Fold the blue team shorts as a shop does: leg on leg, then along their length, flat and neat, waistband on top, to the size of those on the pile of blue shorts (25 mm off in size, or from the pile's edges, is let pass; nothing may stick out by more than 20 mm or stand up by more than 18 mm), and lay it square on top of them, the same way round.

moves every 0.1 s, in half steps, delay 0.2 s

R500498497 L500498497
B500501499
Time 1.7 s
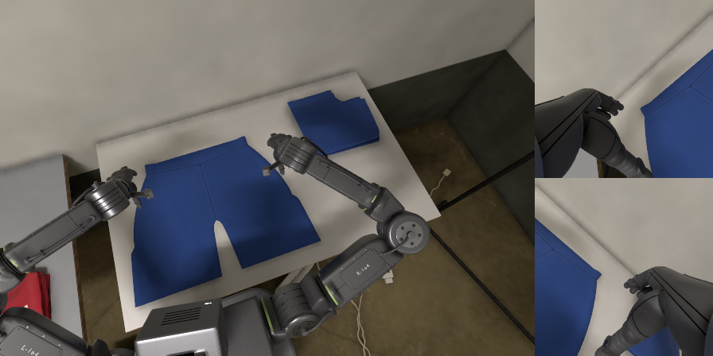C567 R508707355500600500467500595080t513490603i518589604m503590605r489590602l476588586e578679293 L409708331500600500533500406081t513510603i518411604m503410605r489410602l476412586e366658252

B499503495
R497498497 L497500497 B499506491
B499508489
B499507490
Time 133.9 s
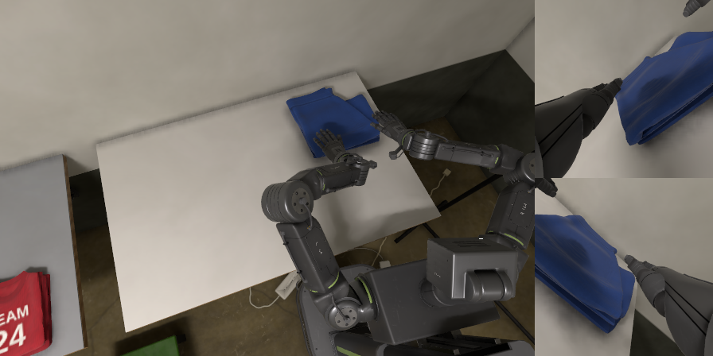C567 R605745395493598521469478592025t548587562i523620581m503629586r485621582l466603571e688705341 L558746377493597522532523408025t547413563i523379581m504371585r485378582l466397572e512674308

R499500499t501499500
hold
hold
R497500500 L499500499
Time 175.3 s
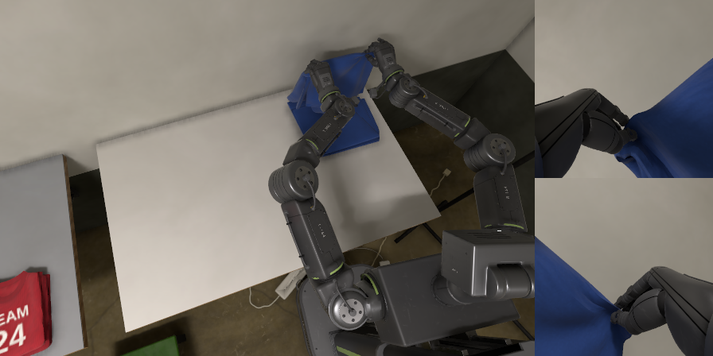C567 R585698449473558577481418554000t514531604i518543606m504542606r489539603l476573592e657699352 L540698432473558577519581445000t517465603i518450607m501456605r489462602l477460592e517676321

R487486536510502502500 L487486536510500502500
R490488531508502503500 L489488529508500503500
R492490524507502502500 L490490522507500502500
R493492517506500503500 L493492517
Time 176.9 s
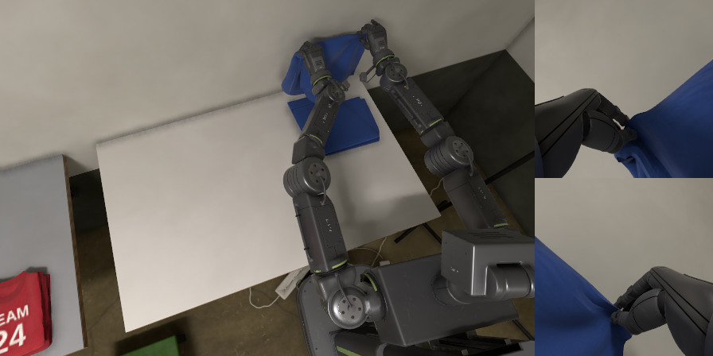C567 R580694464471548583484412546000t514531604i518543606m503542606r489539603l476573592e630699350 L535694446472549583516587454000t517465603i518450608m501456605r489462602l477460592e526685327

hold
hold
hold
hold
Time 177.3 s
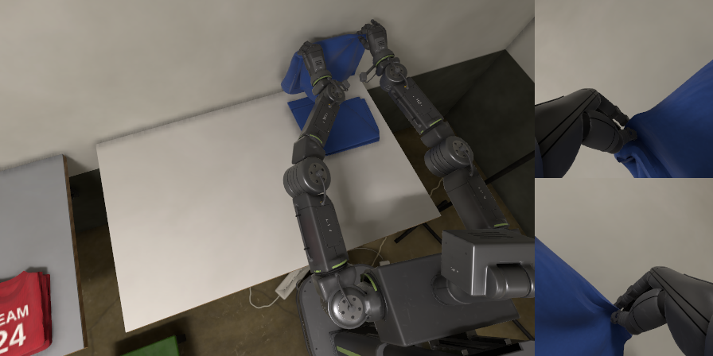C567 R580694464471548583484412546000t514531604i518543606m503542606r489539603l476573592e630699350 L535694446472549583516587454000t517465603i518450608m501456605r489462602l477460592e526685327

hold
hold
hold
hold
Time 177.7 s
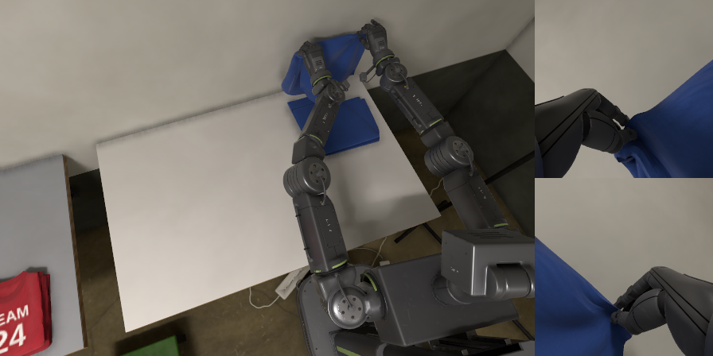C567 R580694464472548583484412546000t514531604i518543606m503542606r489539603l476573592e630699350 L535694446472549583516587454000t517465603i518450608m501456605r489462602l477460592e526685327

hold
hold
R502494490 L502494496
R503492489 L502492493
R504484486 L503486492500500500500
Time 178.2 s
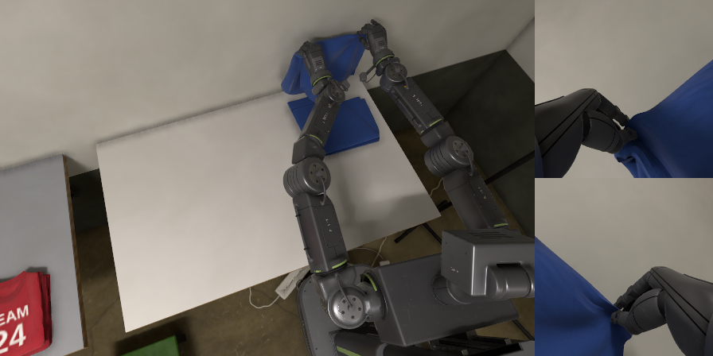C567 R580694464472548583484412546000t514531604i518543606m503542606r489539603l476573592e630699350 L535694446472549583516587454000t517465603i518450608m501456605r489462602l477460592e526685327

R505480485499500499500 L502480490
R507472483497500500500 L503472489499500499500
R507466481497500500500 L505466485
R508460476496500498500 L507462481496500498500
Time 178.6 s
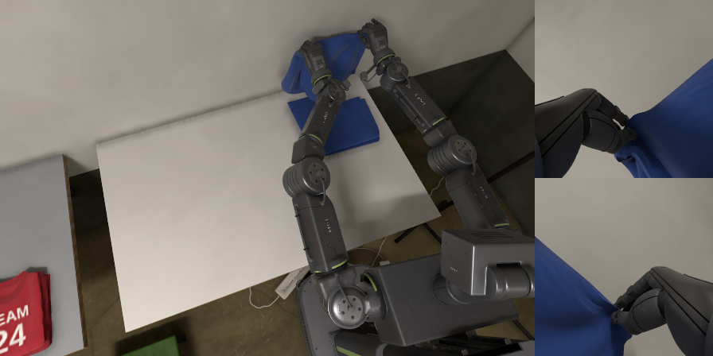C567 R580692463472549583484413546000t514531604i518543606m503542606r489539603l476573592e633699351 L535692445472549582516587454000t517465603i518450608m501456605r489462602l477460592e526683326

R510458472496500498500e537464505 L505458476496500498500
R512456468494500497500 L507456472494500497500
R512456465493500498500 L510454467494500497500
R513458458493500498500 L512456460493500498500
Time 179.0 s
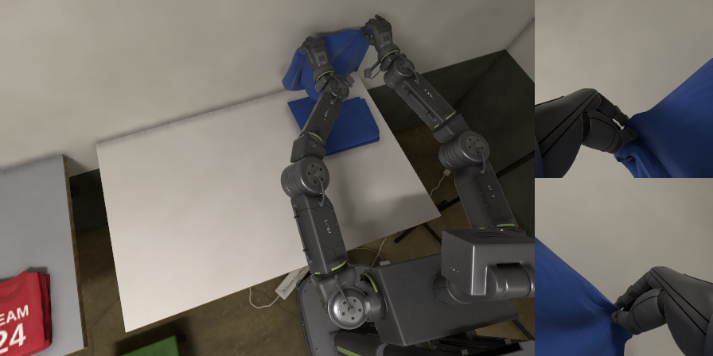C567 R581686460472551582483414548000t514531604i518543606m503542606r489539603l476573592e640694352 L536687443472551581517586452000t517465603i518450608m501456605r489462602l477460592e524679325

R515458451492500497500 L514456453493500498500
R518462446492500497500 L517458447492500497500
R520462442489498497500 L518462443490500495500
R520468439489498497500e552462486 L520468439489500497500i497534483
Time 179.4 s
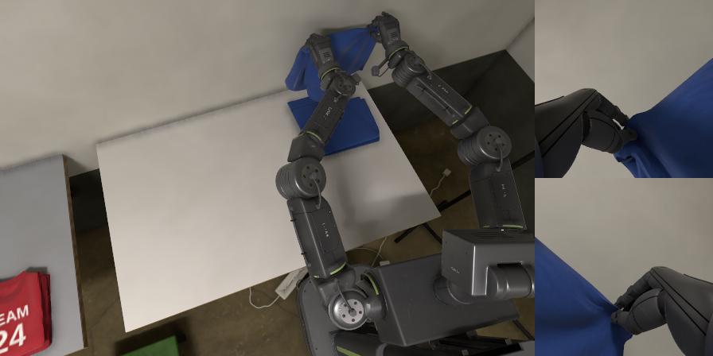C567 R584679454473555579482416552000t514531604i518543606m503542606r489538603l476573592e649687351 L538679437473555579518584448000t517465603i518450608m501456605r489462602l477460592e520672321

R520474439489500497500e549464483 L520474439490500498500e484464471
R520482439492500497500 L520480439490500498500
R520486439492500497500 L520484439490500495500
R519490440490500495500 L519488440490500495500
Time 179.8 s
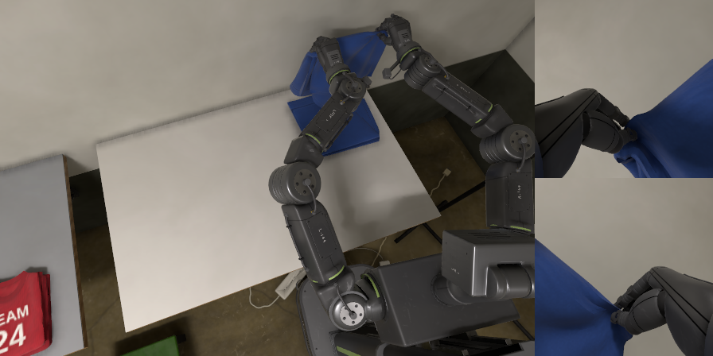C567 R587673443474560576481420557000t514531604i518543606m503542606r489538603l476573592e660680349 L542674426474560576519580443000t517465603i518450607m501456605r489462602l477460592e516665315

R518490443489500497500 L518488443492500497500
R517492447 L517492447492498497500e491480478
R515492451493500498500 L515492451493498498500e494480481
R515494457493500498500 L513494458493500498500e495484483
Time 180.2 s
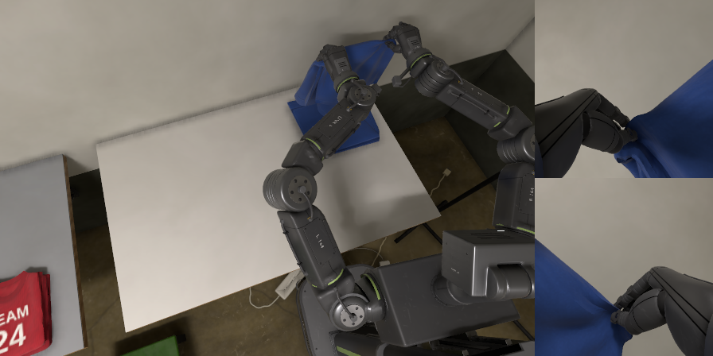C567 R591672433476565572479424561000t514531604i518543606m503542606r489538603l476573592e668677346 L546672416475565572521576439000t517465604i518450607m501456605r489462602l477460592e513661310

R512496462 L512496462494500497500
R510498469496500498500e515486489 L509496468496500498500
R507498475496500498500e512490492 L507496475496500498500
R505498482 L505498482
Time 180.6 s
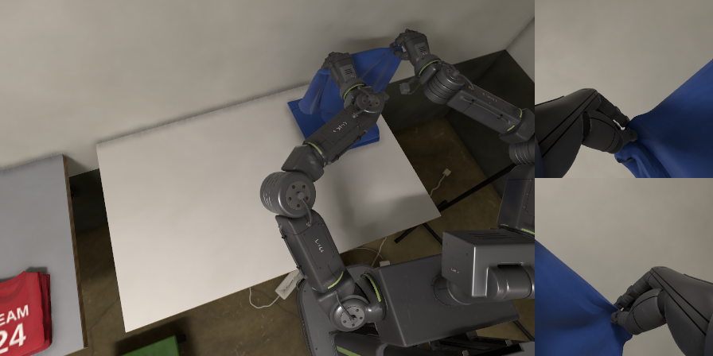C567 R594671425476568570478426564000t514531604i518543606m503542606r489538603l476573592e674676344 L548671408476568569522573436000t517465604i518450607m501456605r489462602l477460592e511657307

R504498486 L502498487
R500498492
hold
hold
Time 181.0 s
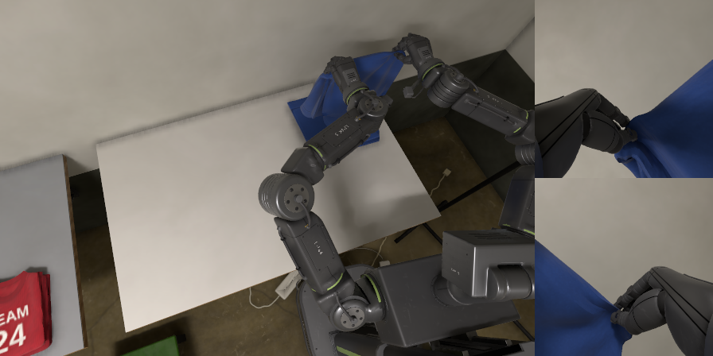C567 R595671422477569568478428565000t514531604i518543606m503542606r489538603l476573592e676674342 L549671405476569568523572434000t517465604i518450607m501456605r489462602l477460592e510656305

hold
hold
hold
hold
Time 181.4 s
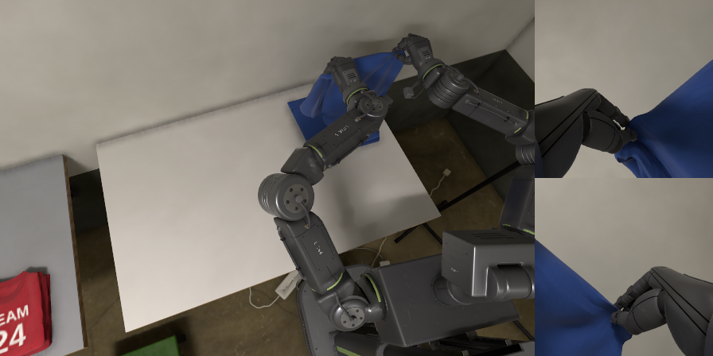C567 R595671422477569568478428565000t514531604i518543606m503542606r489538603l476573592e676674342 L549671405477569568523572434000t517465604i518450607m501456605r489462602l477460592e510656305

hold
hold
hold
hold
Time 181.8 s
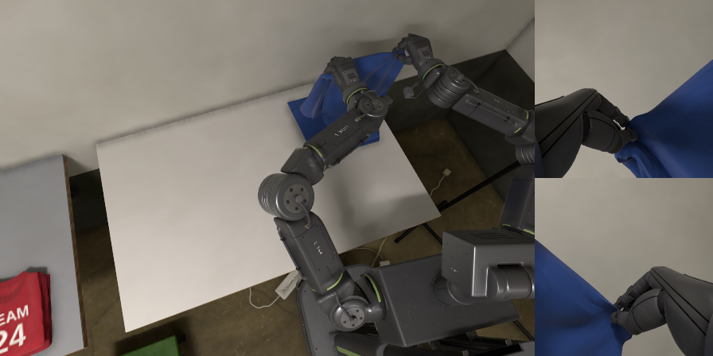C567 R595671422477569568478428565000t514531604i518543606m503542606r489538603l476573592e676674342 L549671405477569568523572434000t517465604i518450607m501456605r489462602l477460592e510656305

hold
hold
hold
hold
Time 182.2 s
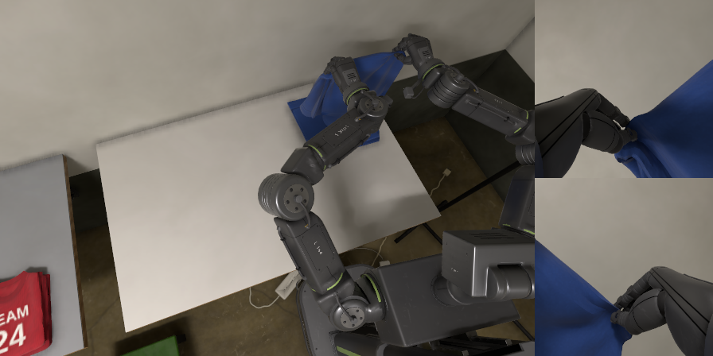C567 R595671422477569568478428565000t514531604i518543606m503542606r489538603l476573592e676674342 L549671405477569568522572434000t517465604i518450607m501456605r489462602l477460592e510656305

B500500504
B500500515
B500500530
B500500544
B500500555
B500500564
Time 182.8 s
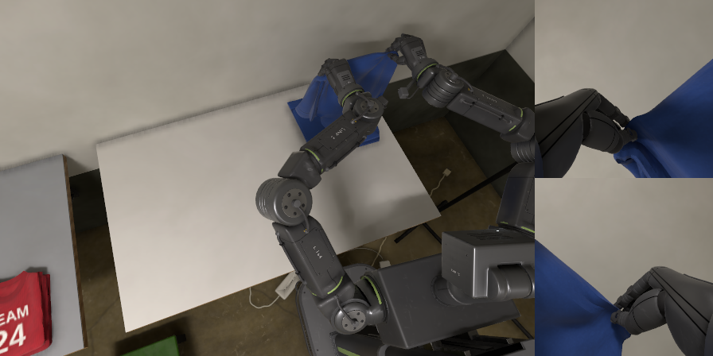C567 R587671421473569567475428564000t514531604i518543606m503542606r489538603l476573592e672674346 L543671402473569567525572435000t517465604i518450607m501456605r489462602l477460592e508656301

B500500570
B500500573
B500500572
B500500568
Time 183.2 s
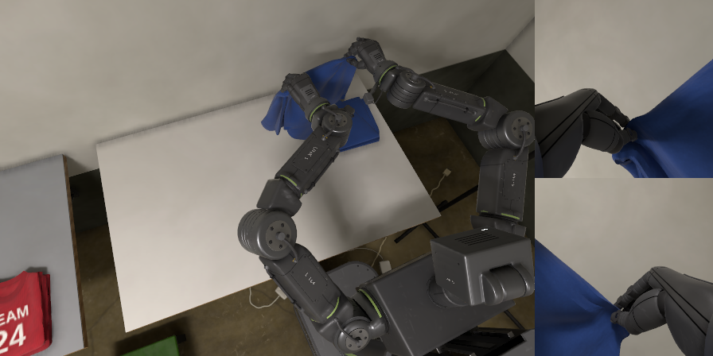C567 R555671416461569561463428559000t514531604i518543606m503542606r489538603l476573592e652674357 L515671389461569561537572441000t516465604i518450607m501456605r489462602l477460592e500656283

B500500561
B500500552
B500500540
Lm504513493 B500500526
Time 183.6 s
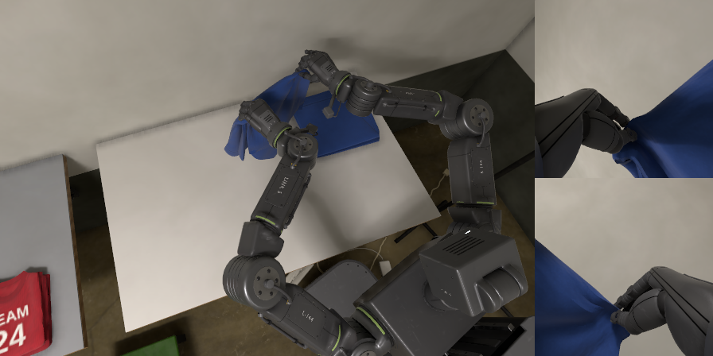C567 R521671402450569552452428550000t514531604i518543606m503542606r489538603l476573592e629674365 L487671368450569552548572450000t516465604i518450607m501456605r489462602l477460592e495656261

B500500512
hold
hold
Lt504460472
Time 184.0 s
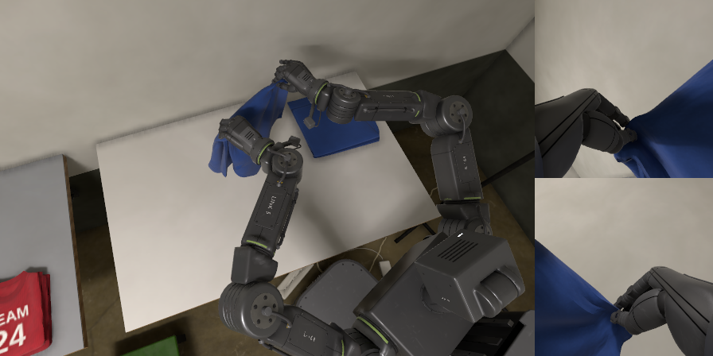C567 R508671395446569547448428546000t514531604i518543606m503542606r489538603l476573592e619674367 L477671357446569547552572455000t516465604i518451607m501456605r489462602l477460592e494656252

hold
L502498496
Lt504460471
hold
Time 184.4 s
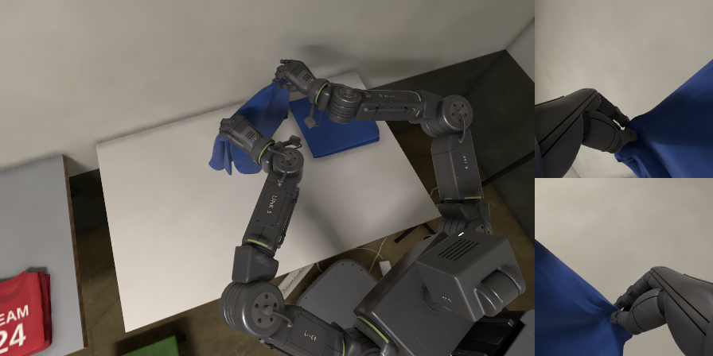C567 R508671395445569547448428546000t514531604i518543606m503542606r489538603l476573592e619674367 L478671358446569547552572454000t516465604i518450607m501456605r489462602l477460592e494656252

hold
hold
hold
hold
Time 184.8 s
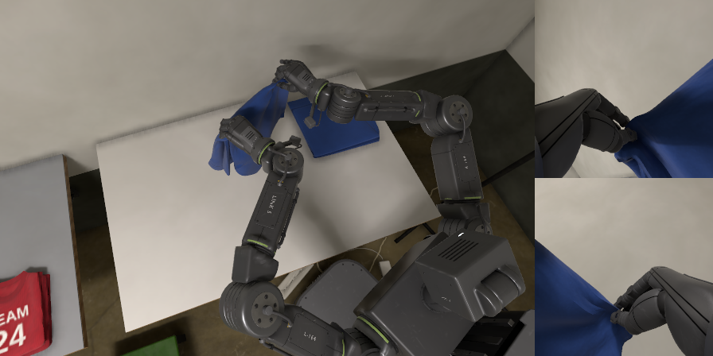C567 R508671395445569547448428546000t514531604i518543606m503542606r489538603l476573592e619674367 L478671358446569547552572454000t516465604i518450607m501456605r489462602l477460592e494656252

hold
hold
hold
hold
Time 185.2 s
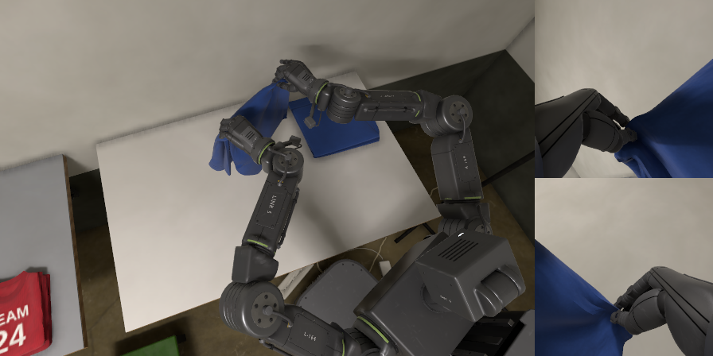C567 R508671395445569547448428546000t514531604i518543606m503542606r489538603l476573592e619674367 L478671358446569547552572454000t516465604i518450607m501456605r489462602l477460592e494656252

hold
hold
hold
hold
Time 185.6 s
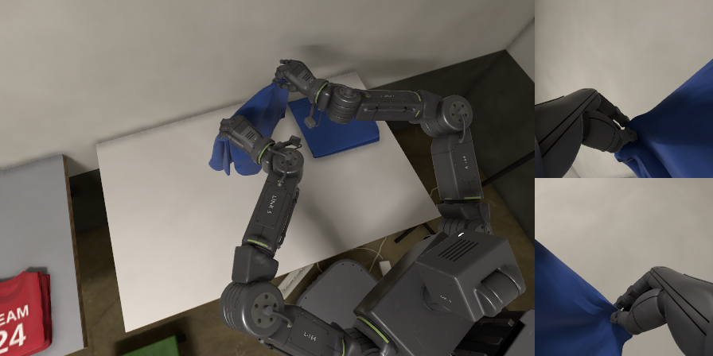C567 R508671395445569547448428546000t514531604i518543606m503542606r489538603l476573592e619674367 L478671358446569547552572454000t516465604i518450607m501456605r489462602l477460592e494656252

hold
hold
hold
hold
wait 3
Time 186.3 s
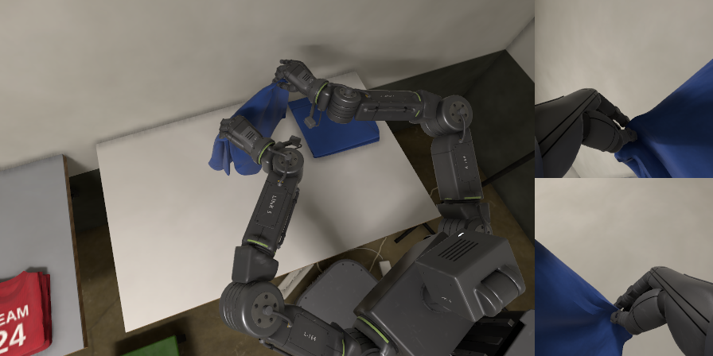C567 R508671395445569547448428546000t514531604i518543606m503542606r489538603l476573592e619674367 L478671358446569547552572454000t516465604i518450607m501456605r489462602l477460592e494656252

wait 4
R501502499 L501502499
R503506500 L501504499
R503512503 L501512501
R503518506 L503518506500502500500
R504526507 L504528507
R505534509 L504534507
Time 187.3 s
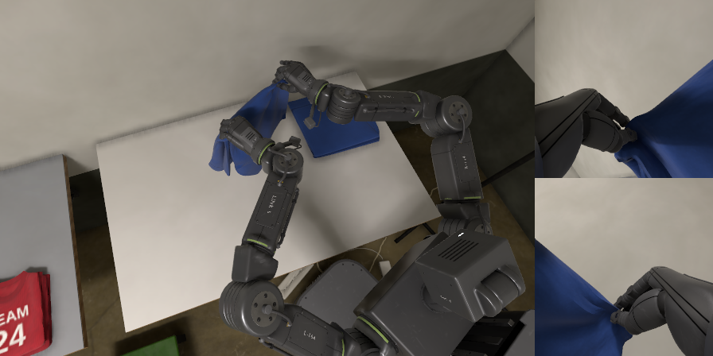C567 R509673396445569547448428546000t514531604i518543606m503542606r489538603l476573592e619675368 L478673358446569547552572454000t516465604i518450607m501456605r489462602l477460592e493657253

R507542507500498500500 L507542505501504501500
R510548505 L510548505e491520511
R513556502 L513554502501506499500e492518510
R517558501499498499500 L516556499500506497500
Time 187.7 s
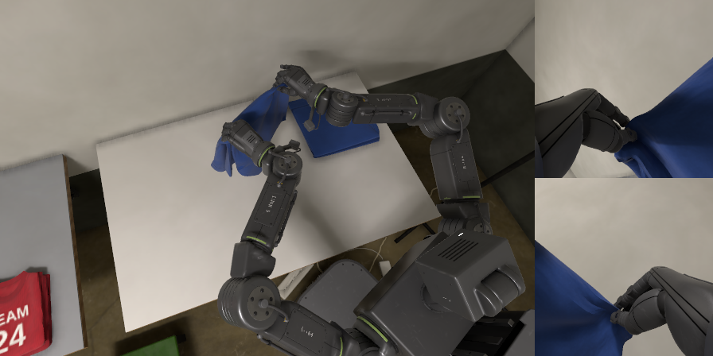C567 R509679397445569547448428545000t514531604i518543606m503542606r489538603l476573592e620678369 L478680360446569548551572453000t516465604i518450607m501456605r489462602l477460592e492659254

R523558493497498497500 L522556491497508497500
R526558484496500496500e522522507 L525554483496508496500
R530554473497500494500e524518505 L530554473496508496500
R533554468496500493500e525514504 L531554466495508494500
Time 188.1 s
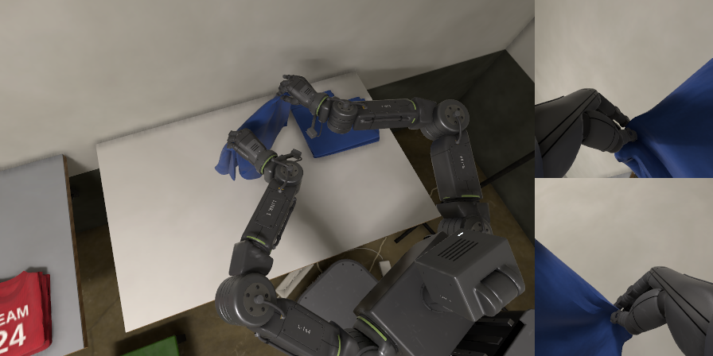C567 R512690397445570546447429545000t514531604i518543606m503542606r489538603l476573592e624684371 L482690360449570550550571451000t516465604i518450607m501456605r489462602l477460592e491663255

R533552465495500494500e524514503 L532552463495508494500
R530552465493500493500 L530552465493510493500
R529552466493500493500 L530552465493510493500
R527552465493500493500 L527552465492510494500e487514485
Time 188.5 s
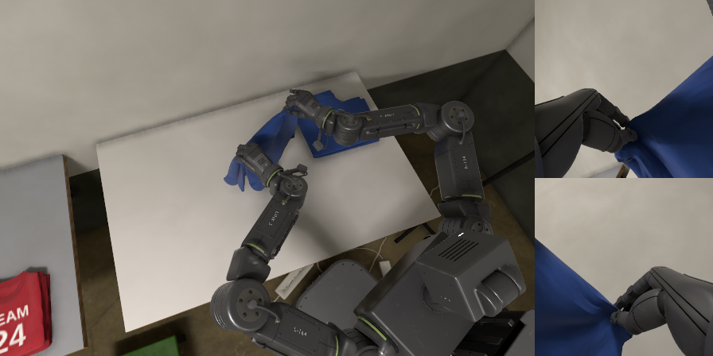C567 R518700392448573544444432547000t514531604i518543606m503542606r489538603l476573592e629687371 L487700355454573550549568446000t516465604i518450607m501456605r489462602l477460592e488665253

R527552465493500493500 L526552463493508495500e488512487
R527550465493500493500 L524550464493508495500
R526550463495500491500 L524550464492508494500
R524550464496500493500 L523550463493508493500
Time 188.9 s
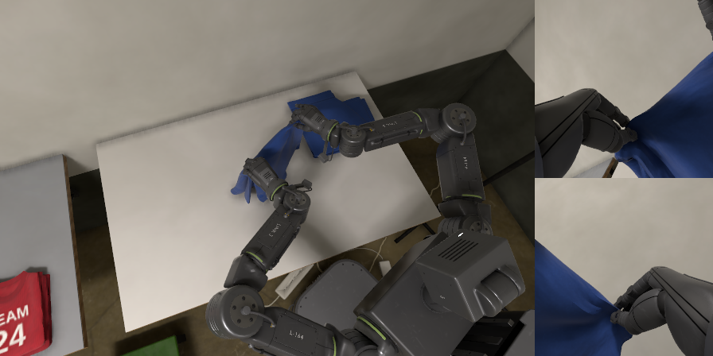C567 R523710386451577541442436550000t514531604i518543606m503542606r489538603l476573592e632690372 L492710349460577550548564440000t516465604i518450607m501456605r489462602l477460592e485668250

R523552463495500494500 L523550463493508493500
R523554463493500493500 L523550463493510495500e488518487
R522554464493500493500 L523552463492510494500e489516488
R522554464493500493500 L522552464492510494500e489518488
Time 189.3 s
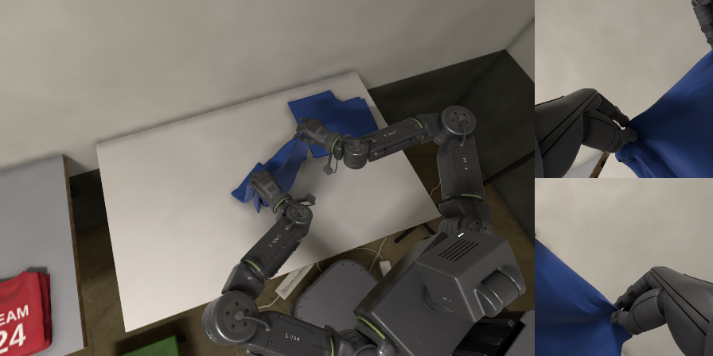C567 R527720380455580539439440552000t514531604i518543606m503542606r489538603l476573592e635694372 L497720342465580548547559435000t516465604i518451607m501457605r489462602l477460592e483672247

R520554466493500493500 L520552466492508494500i497534482e488522489
R520556466493500493500 L519552464492508494500e489526491
R519558467493500493500 L520552466492508494500e489522491
R519558467493500493500 L519550467490508495500
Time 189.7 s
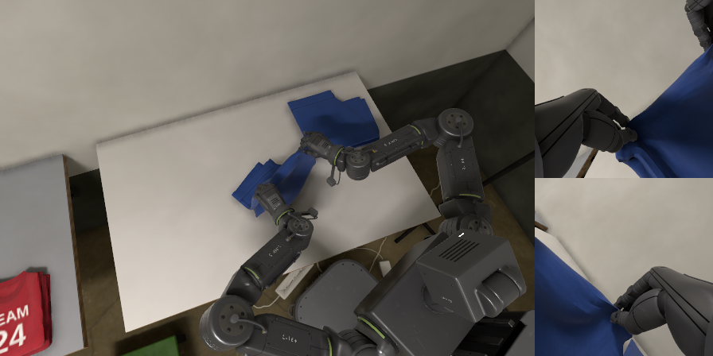C567 R531730374458584536437445554000t514531604i518543606m503542606r489538603l476573592e635697372 L500729336471584546545555429000t517465604i518451607m501457605r489462602l477460592e480675245

R520558466493498493500 L519550467490508495500
R520556466493500490500e493516501 L519548464490508495500
R520556466493500490500e493516501 L520550463490510495500
R520556466492500491500e492518500 L520548463490510495500
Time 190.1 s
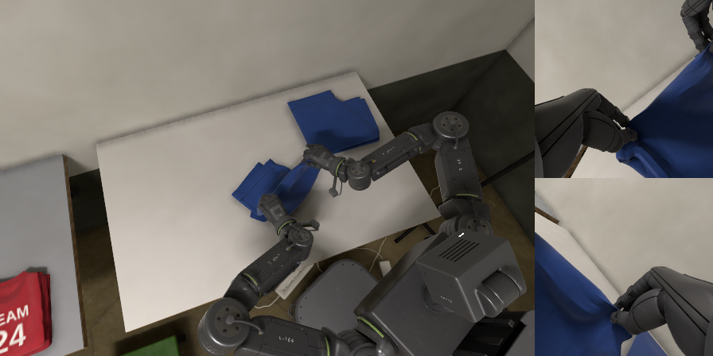C567 R535741368462587532434450556000t514531604i518543606m503542606r489538603l476573592e635701373 L504739330476587543543549424000t517465604i518451607m501457605r489462602l477460592e479679243

R520556463492500491500 L522548464489508494500
R523554463492500491500 L522546464489508494500
R522550464492500491500 L521542467490508495500
R520544468493500493500 L520538468490508495500
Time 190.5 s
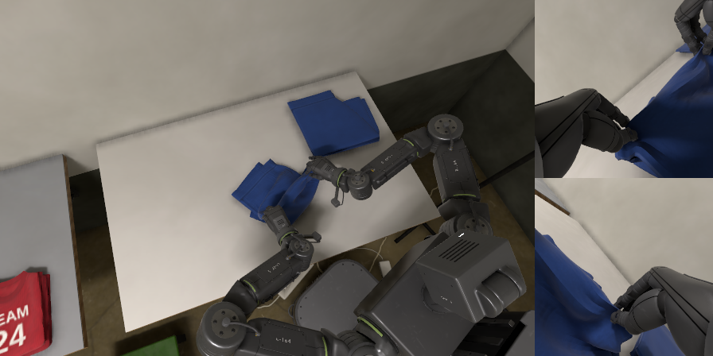C567 R539751362467590528431457559000t514531604i518543606m503542606r489538603l476573592e634705373 L508748324481590538540543419000t517465604i518451607m501457605r489462602l477460592e477684241

R517538471495500494500 L518532473492506497500e491532487
R515532475495500494500 L515528475492506497500
R514526479 L512522481494504497500
R511520485496500496500 L509516483496504498500
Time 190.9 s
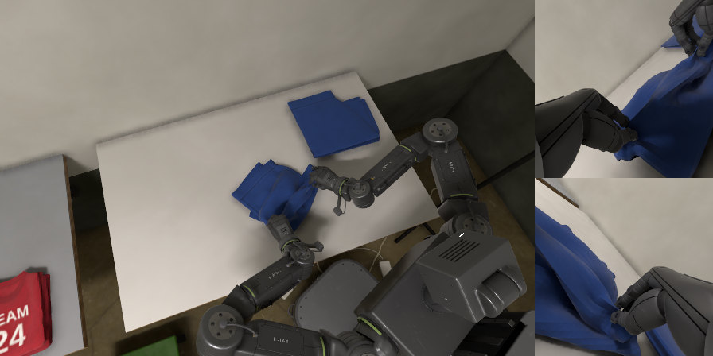C567 R542759356471593524430462560000t514531604i518543606m503542606r489538603l476573592e633709372 L511755318485593534537537415000t517465604i518451607m501458605r489462602l477460592e476688239

R508514488 L508510488497502497500
R505508493 L506506492
R503504494
Re496494501
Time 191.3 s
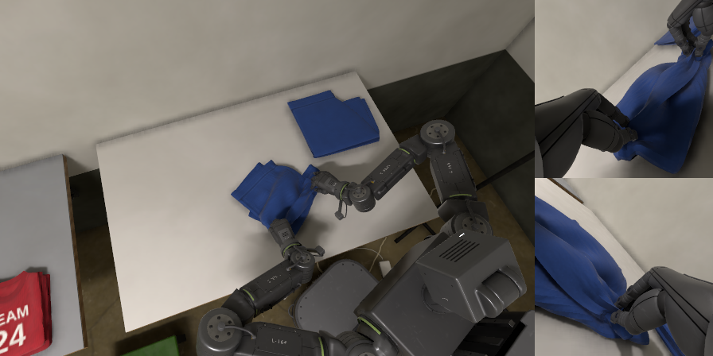C567 R544763353473594522429465561000t514531604i518543606m503542606r489538603l476573592e633711372 L513758316487594532536535413000t517465604i518451607m501458605r489462602l477460592e475691238

hold
hold
hold
hold
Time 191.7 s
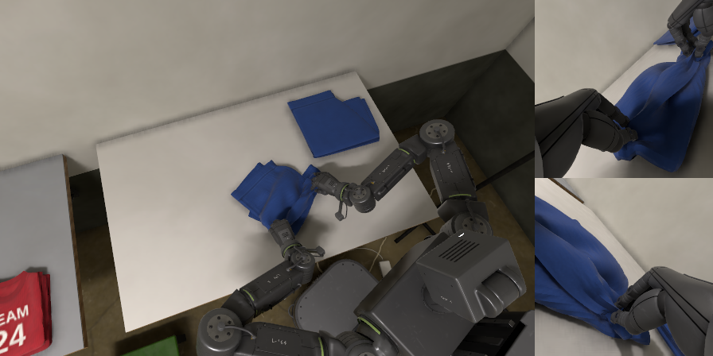C567 R544763353473594522429465561000t514531604i518543606m503542606r489538603l476573592e632711372 L513758316487594532536534413000t517465604i518451607m501458605r489462602l477460592e475692238

L500500497
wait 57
Rt506542472i496473484
Rt504534481i497481490m501492495r499505501l501499500
Rt500509496i499505500m500509499r499517501l500499500
Rt499485500i500521500m500524501r498527501
Rt499479500i499524499m501521499r500526500l501496500
Rt499473501i499523498m501517499r500513499l501497499
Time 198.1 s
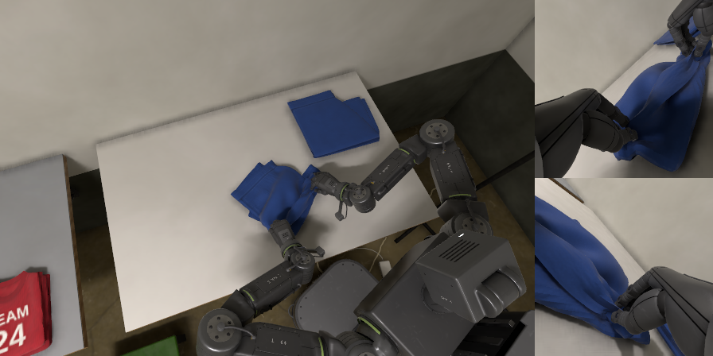C567 R544763353473594522429465561001t514533603i518546606m503546606r489547603l476572592e632711372 L513758315487594532536534413000t517465604i518451607m501458605r489462602l477460592e475692237

Rt499485500i500511499m501508499r501505498l501498499
Rt500496500i500503500m500504500r501502499l500501499
hold
Ri500498500 L501498499499500501500
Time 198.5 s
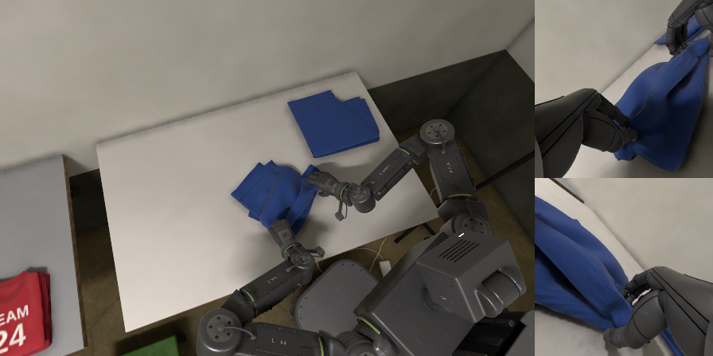C567 R544763353474594522429465561047t513509604i517569605m504567605r489566602l477569592e632711372 L513758315487594532536534413000t517465604i518451607m501458605r489462602l477460592e475692237

Ri500499500
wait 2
R501496499 L501500499
R501490499
R501482499
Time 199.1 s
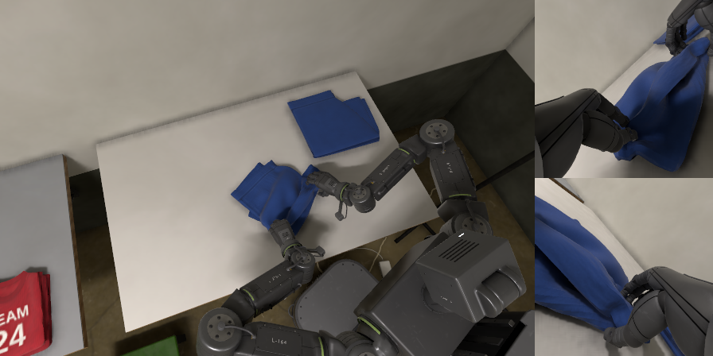C567 R544763353473594522429465561044t513511604i518568605m504568605r489568602l477570591e632711372 L513758315487594531536534413000t517465604i518451607m501458605r489462602l477460592e475691238

R501476499
R501470499
R500468500
R499474499
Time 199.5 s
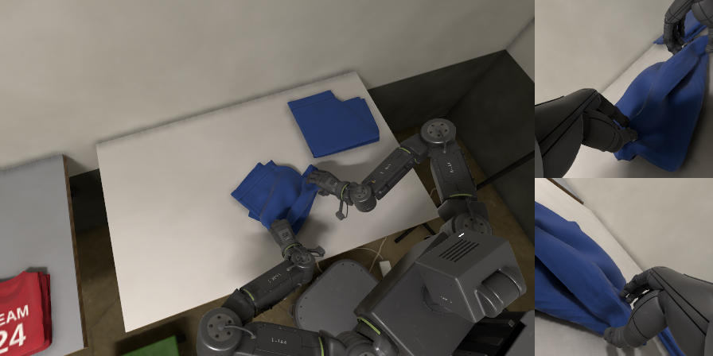C567 R544761353473594522429465561044t513511604i518568605m504568605r489568602l477570591e633710372 L513758315487594531536534413000t517465604i518451607m501458605r489462602l477460592e475692238

hold
hold
R501498499
hold
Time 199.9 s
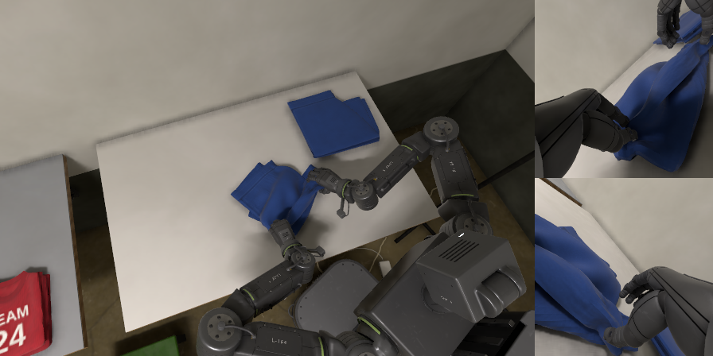C567 R544756353474594522429465561044t513511604i518568605m504568605r489568602l477570591e633708373 L513758315487594531536534413000t517465604i518451607m501458605r489462602l477460592e475692238

hold
R500494500
R499488501500500497500
R491474505499500496500
R485460508496500496500
R478448514493498493500e489460502
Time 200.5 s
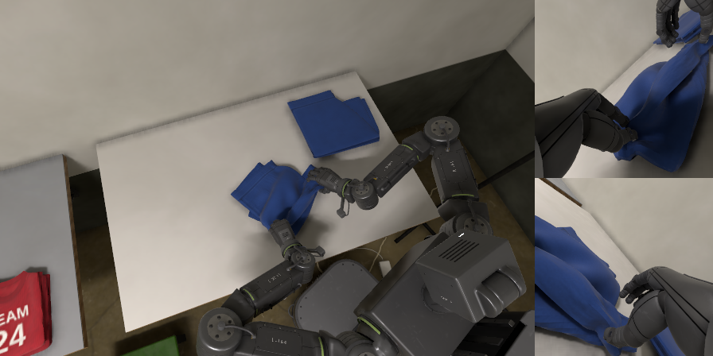C567 R544756353474594522429466561044t513511604i518568605m504568605r489568602l477570591e633707373 L513758315487594531536534413000t517465604i518451607m501458605r489462602l477460592e475692238

R471442521492498491500e484452501 Le500500500
R462450529492500488500e472456499
R452466533489500488500e463470498
R441482542488500487500e455478498
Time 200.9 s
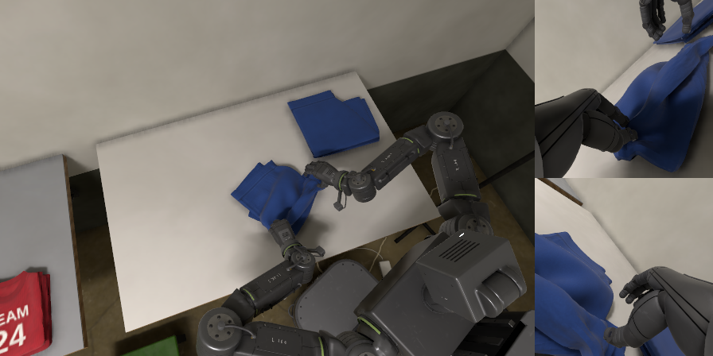C567 R540748356478596519427471562044t513511604i518568605m504568605r489568602l477570591e631701373 L513758315487594531536534413000t517465604i518451607m501458605r489462602l477460592e475691238

R432492548488500487500e449484497
R430500550488500487500e438490494
R428504552488500487500e437494493
R432512550489500488500
